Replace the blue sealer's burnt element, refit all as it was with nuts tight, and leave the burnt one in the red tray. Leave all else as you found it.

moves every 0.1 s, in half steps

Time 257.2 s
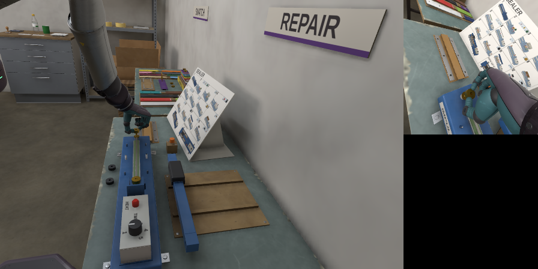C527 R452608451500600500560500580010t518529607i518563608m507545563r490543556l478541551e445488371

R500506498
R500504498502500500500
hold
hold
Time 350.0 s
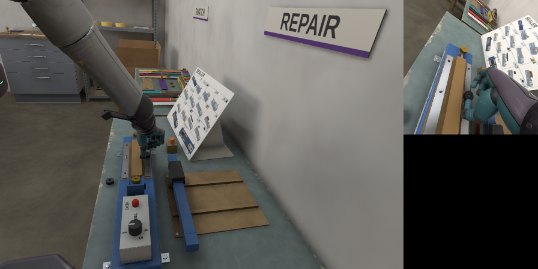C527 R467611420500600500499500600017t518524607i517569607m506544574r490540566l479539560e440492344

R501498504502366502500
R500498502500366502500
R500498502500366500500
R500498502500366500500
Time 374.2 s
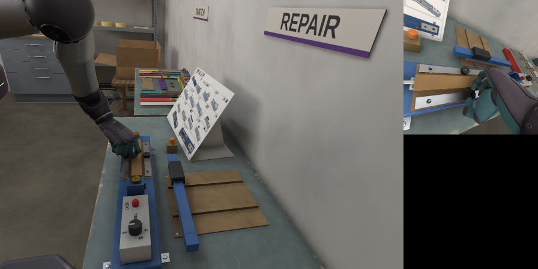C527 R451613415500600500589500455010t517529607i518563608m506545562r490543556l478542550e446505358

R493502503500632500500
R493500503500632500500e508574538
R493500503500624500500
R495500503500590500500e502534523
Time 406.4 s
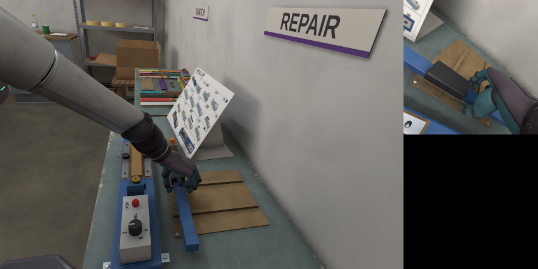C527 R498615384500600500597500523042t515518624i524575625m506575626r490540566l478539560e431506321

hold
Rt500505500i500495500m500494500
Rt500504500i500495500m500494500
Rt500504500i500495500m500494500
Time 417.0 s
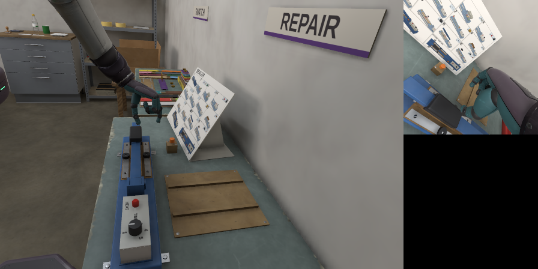C527 R467584431511597479595496532029t515516625i515578626m506544574r490540566l478539559e437478359

R526504563475490490500t500502500i500496500
R526506563475490490500t501512498i501488498m500500498r500500498l500500498
R525510561475490490500t500503500i500498500m501500500r500499500l500499500
R525512561475490490500t501509498i501490498m500500499r500500499l501500500
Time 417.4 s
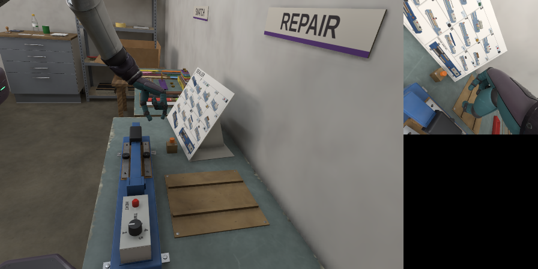C527 R472586441517593466592497538017t515524624i516569625m506543573r490540565l478539559e439481375

R523516560475492490500t499497501i499503501m500500501r500500501l501500501
R522518562475492490500e507542584
R521520560475492492500
R521522558475490492500t500498500
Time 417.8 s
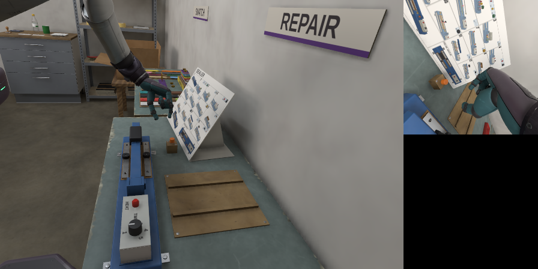C527 R477589452524586454590498543020t515522625i515571626m506543574r490540566l479539559e440487389

R520526552477492492500
R519532546481492493500
R519542533485494495500
R517554523
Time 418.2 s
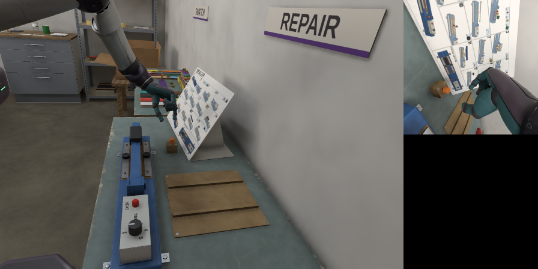C527 R480595459528579446588500547021t515521624i515571626m506543574r490540566l479539559e440495401

R514564512
R511570506
R508558501
R504536499
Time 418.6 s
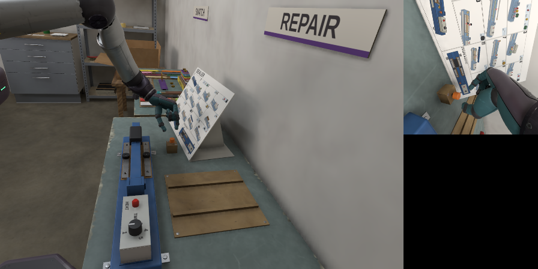C527 R482605460529578445588501547021t515521624i515571626m506543574r490540566l479539559e440504406

hold
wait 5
R499498496
hold
hold
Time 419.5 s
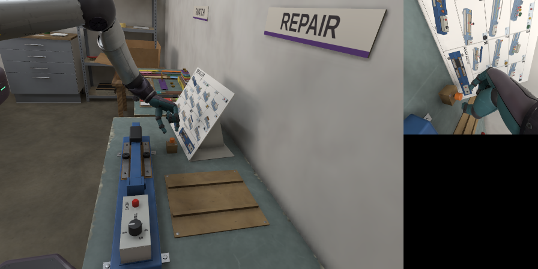C527 R483607460529579445588501547021t515521624i515571626m506543574r490540566l479539559e440505407

R502516490
R505534483e507528495
R508546477
R507542479502500498500
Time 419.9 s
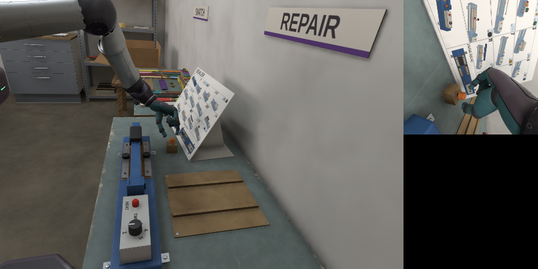C527 R483611458529579445588501547021t515521624i515571626m506543574r490540566l479539559e441508406

R504528486
hold
hold
R498498498500500500500
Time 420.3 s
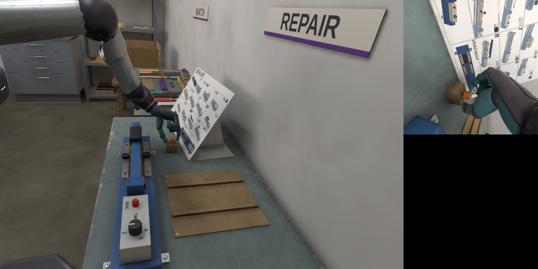C527 R484615457529579446588500547021t515521624i515571626m506543574r490540566l479539559e441510406

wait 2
Rt500506500i500494500
hold
Ri500494500
Rt500505500i500494500
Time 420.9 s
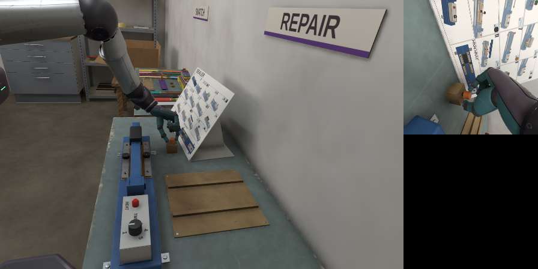C527 R484615457529579446588500547012t515527624i515566626m506543574r490540566l479539559e441510406

Rt500504500i500494500
Rt500504500i501494500
Rt500504500i501493500
Rt500504499i501495498
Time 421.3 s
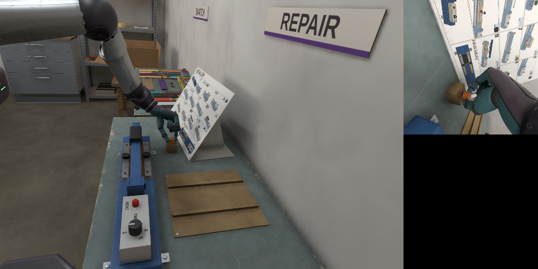C527 R484615457529579446588500547007t515530625i516561627m506543574r490540566l479539559e441510406

Rt501509497i502490496m500500498r500500498l500500498
Rt501515495i502486494m500500497r500500497
Rl500500497
Ri502486495m500500497r500500497
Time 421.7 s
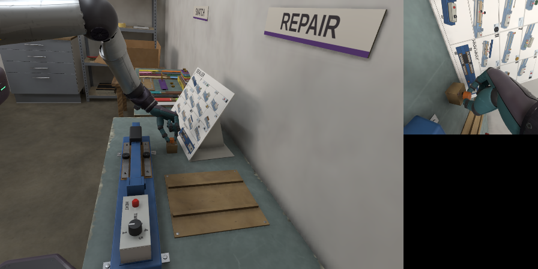C527 R484615457529579446588500547006t515531624i516560625m506544571r490540563l479539557e441510406

Rm500500497r500500497l501501498
Rt502514496m500500497r500500497l501501498
hold
Rm500500497r500500497l500500498
hold
R498490498m500500497r500501497l500500498
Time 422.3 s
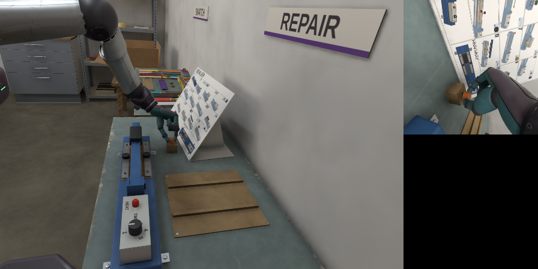C527 R484615457529579446588500547006t515531624i516560625m506544566r491540559l479540553e441510406

R498478498
R498460498m500500497l500501498
R498446498
R498434498m500501498r499501499
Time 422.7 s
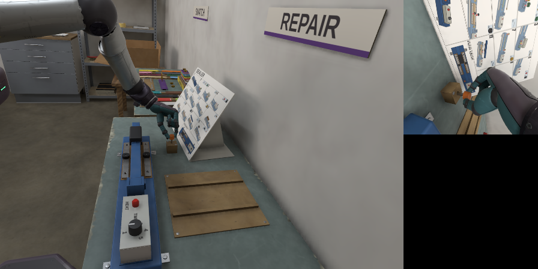C527 R484610457529579446588500547006t515531624i516560625m506544563r491541557l479541551e441506405

R498434498
R498450498
Rr500502499l500501500
hold
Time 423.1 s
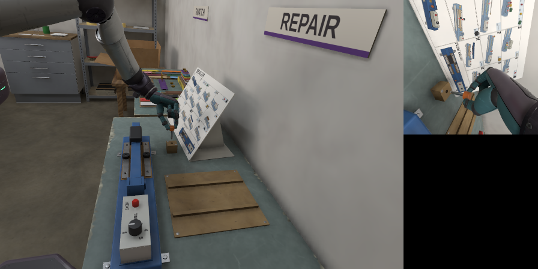C527 R484601457529579446588500547007t515531624i516560625m506545562r490542556l478541551e440500403

hold
hold
R497452493517514484500e500478486
R496408487535528469500e496450473
R488374472551540458500e493428456
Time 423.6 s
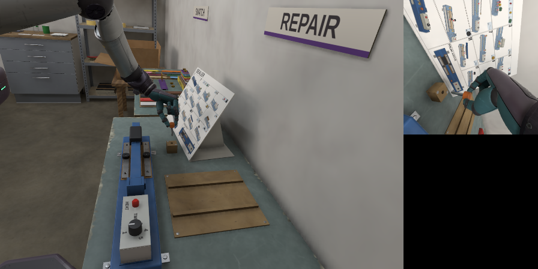C527 R484595457531581450591491541007t515531624i516560625m506545562r490543556l478542551e440497401

R480376450556544456500e490426450
R468398422557544459500e494436438
R460426398559546463500
R452456381560546465500
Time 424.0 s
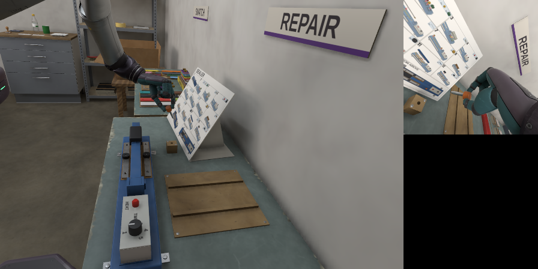C527 R480577447541586469591460510007t515531624i516560625m506545562r490543556l478542551e439485391

R448478370562546467500
R445492365563546472500e511506417
R443498363565546474500e513516407
R441502361566546478500e507508408
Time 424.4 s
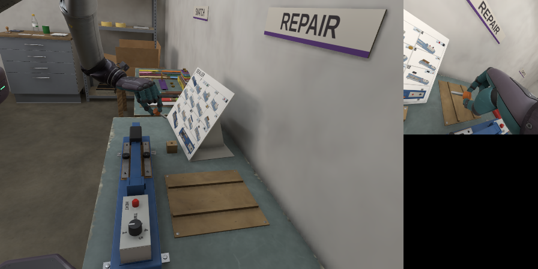C527 R472575426551586489580449470007t515531624i516560625m506545562r490543556l478542551e441484377

R442502359568546481500e498498413
R442504359569546485500e492498401
R443508361571546487500e489508381
R445518362572544491500e482522361
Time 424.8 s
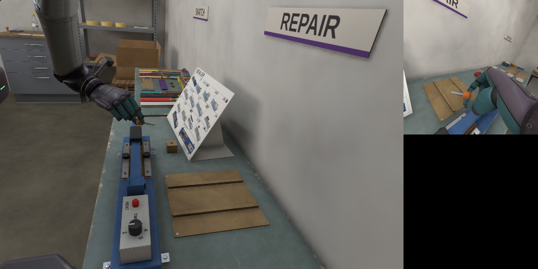C527 R463575404559581508563462432007t515531624i516560625m506545562r490543556l478542551e440484360

R447526366572542491500t503515496e472530350
R448540368574540496500e455536339
R448550372573538498500e434538331
R451558379575536500500
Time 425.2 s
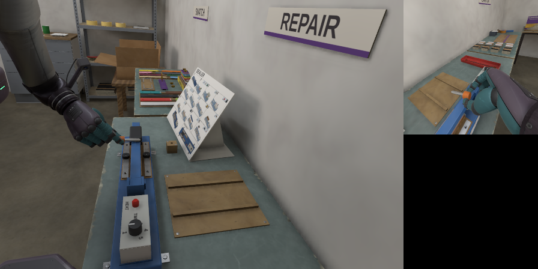C527 R456580385564573524545489412006t516531624i516560625m506545562r490543556l478542551e434489334

R453562387575534502500
R460562408562526504500
R469560430546518503500
R479558456526510504500
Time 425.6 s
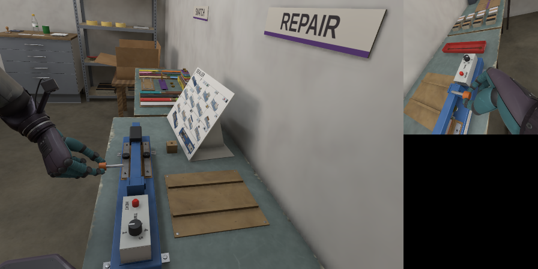C527 R449591366570559540527529408006t516531624i516560625m506545562r490543556l478542551e417494310

R488556476512504502500
R494556489
R496552497
R498538500
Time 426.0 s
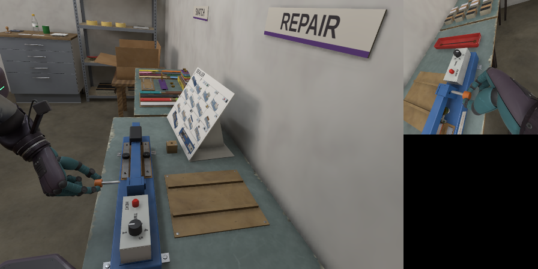C527 R447600363570558542526535410006t516531624i516560625m506545562r490543556l478542551e415503306

hold
hold
hold
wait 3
R499498504
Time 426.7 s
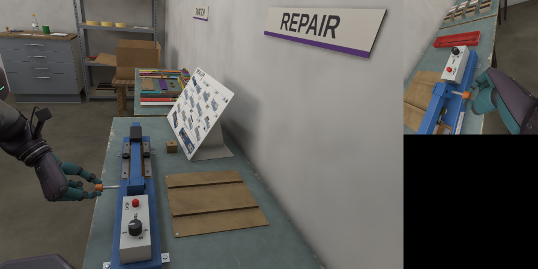C527 R447603363570558542525534410006t516531624i516560625m506545562r490543556l478542551e416505306

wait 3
R498500500
hold
hold
R510500502500498502500
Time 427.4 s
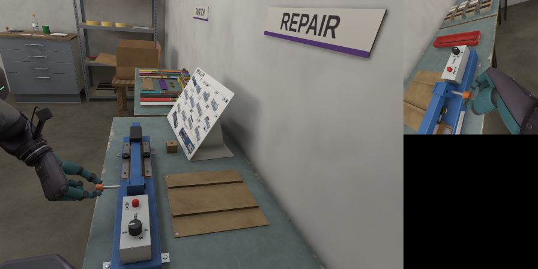C527 R448603364570558542526534410006t516531624i516560625m506545562r490543556l478542551e417506306

R520500503500494502500
R523500506500494502500
R517500505e500490502
R512498504t501515495e500496500
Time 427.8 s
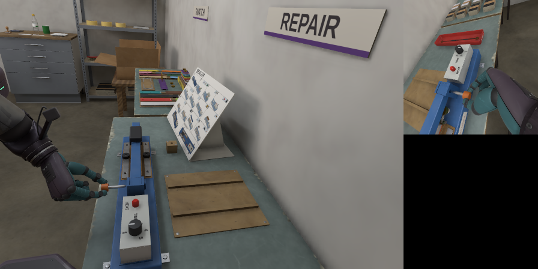C527 R451603364568559544528535410006t516531624i516560625m506545562r490543556l478542551e417503307

R510498502
hold
hold
hold
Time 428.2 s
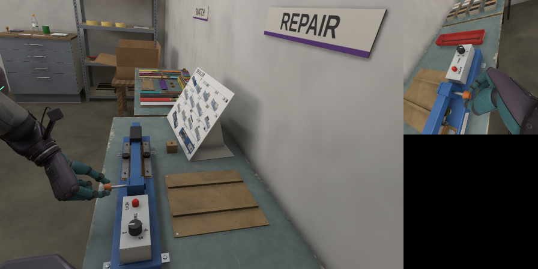C527 R452603365568559544528535410006t516531624i516560625m506545562r490543556l478542551e417503307

hold
R508498503
R515498505
R515498505
hold
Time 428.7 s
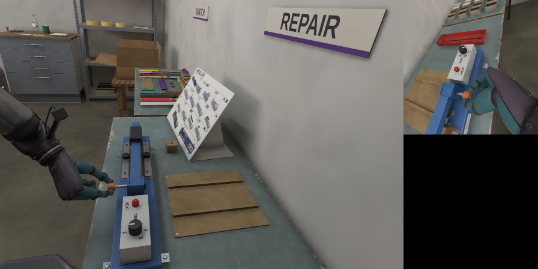C527 R455603365568559543528534410006t516531624i516560625m506545562r490543556l478542551e418502308

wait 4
R498500502
hold
hold
R515500505
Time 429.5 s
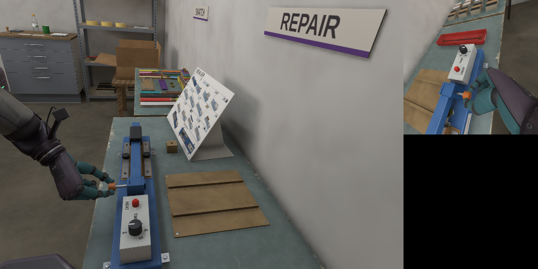C527 R455603365568559544528535410006t516531624i516560625m506545562r490543556l478542551e418503308

R531500507
R537498508
R529498507
R517500505
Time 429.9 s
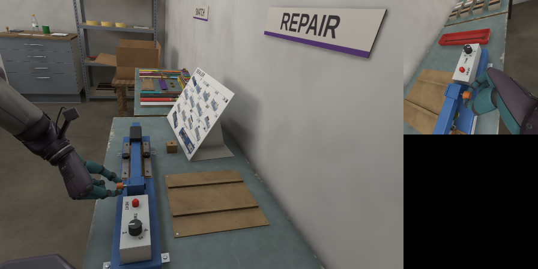C527 R460603366568559544528535410006t516531624i516560625m506545562r490543556l478542551e420501310

R514500504
hold
hold
hold
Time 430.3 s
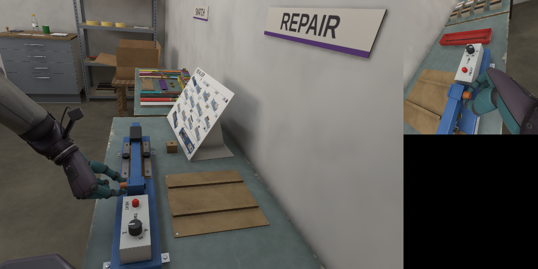C527 R462603367568559544528535410006t516531624i516560625m506545562r490543556l478542551e420501311

Rt501511497i501490497
Rt500504499i500497499
Rt500499500i500501500
Rt500497500i500503500
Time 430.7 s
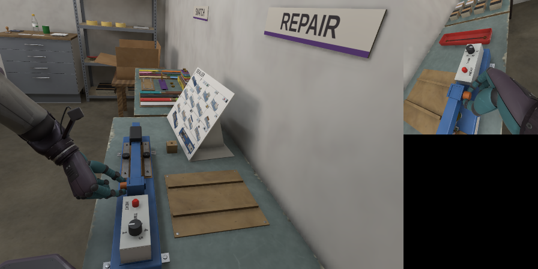C527 R462603367568559544528535410009t516529624i516561625m506545562r490543556l478542551e420501311

Rt500495500i500505500
Rt500485500i500517500m500499505r500498504l501498503
R500498500t500488500i500519500l500499503
Rt500492500i500519499m500499509r500498507l501498505
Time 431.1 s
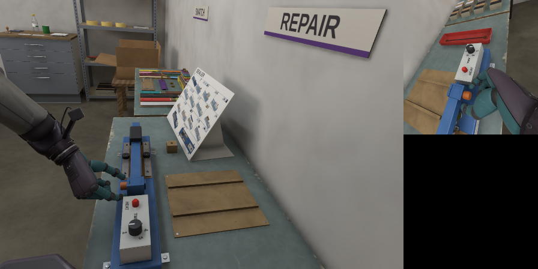C527 R462603367568559544528535410027t515517624i516574625m506544567r490541559l478541554e420501311

Ri499509500m500500506r500500504l500499503
Ri499508500m500500506r500500502
R499498496r500500502l500500502
R485496493
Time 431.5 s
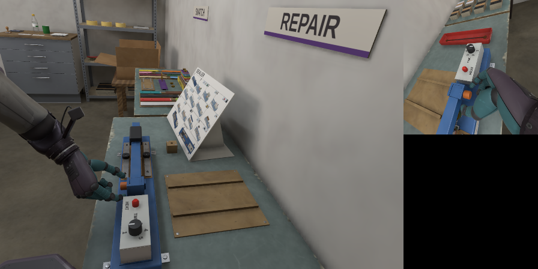C527 R461603367568559544528535410029t515516624i515577625m506543574r490541563l478540557e421501311

R469488489r500500502
R458458487i500505501r500500502l500500502
R457426489i500499501
R469398493i500495500e445394499
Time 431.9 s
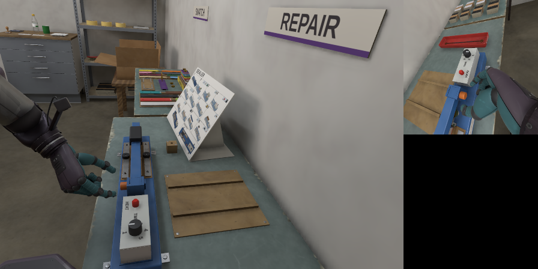C527 R456595365568559544527535410031t515516624i515581626m506543574r490541565l478540559e417496309

R482386497r500499501l501499501e437372512
R494382501i500497500e425358526
R498380502e412348543
R500380502e395344560
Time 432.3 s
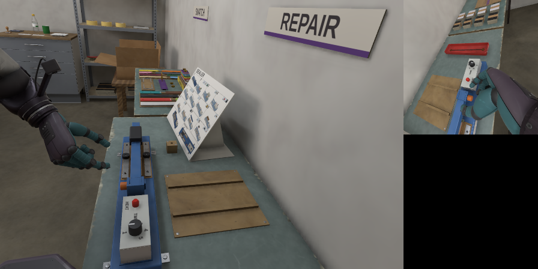C527 R454576365568559543527535410029t515516624i515577626m506543574r490540566l479539560e405473313

R500384500e385348575
R498418502e411392563
R498456502e450444536
Re482484511
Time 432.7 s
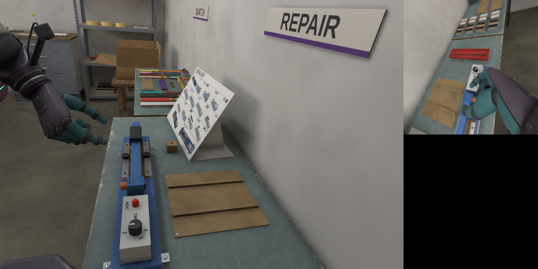C527 R454563365568559543527534410029t515516624i515577626m506543574r490540566l479539560e390453323

hold
hold
hold
hold
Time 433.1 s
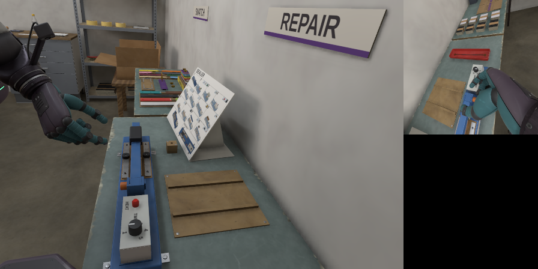C527 R454563365568559544528535410029t515516624i515577626m506543574r490540566l479539560e389453323

hold
hold
hold
hold
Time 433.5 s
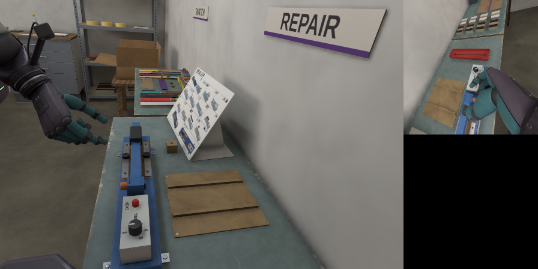C527 R454563365568559544528535410029t515516624i515577626m506543574r490540566l479539560e389453323

done
